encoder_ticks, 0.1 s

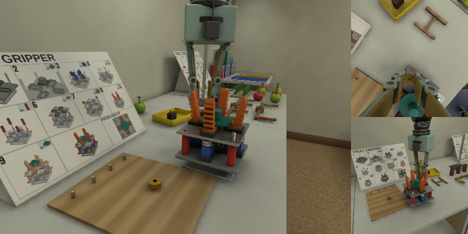R joints 32 46 101 0 33 53, 700 -425 132, 0 0 -100, -100 -8 0, 24. Torso joints 158. Base. Camera 758 120 278, 3 -95 -31, -100 -3 2
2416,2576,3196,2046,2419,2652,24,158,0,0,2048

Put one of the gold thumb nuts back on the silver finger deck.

2416,2576,3196,2047,2420,2890,0,158,0,0,2048
